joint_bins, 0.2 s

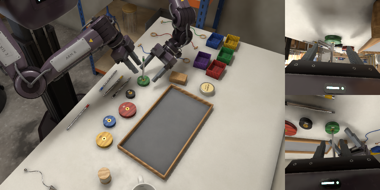R joints 35 6 -66 103 -72 -81 121, 397 120 890, 53 22 -82, -37 93 0, 40. L joints 76 51 -111 82 -43 47 17, 432 158 842, -28 -75 -60, 94 -34 0, 81. Torso joints 755. Camera 846 -446 1571, -38 51 -77, 81 59 0

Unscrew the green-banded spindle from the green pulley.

118 108 129 102 149 94 141 69 120 123 130 127 134 122 131 181 128
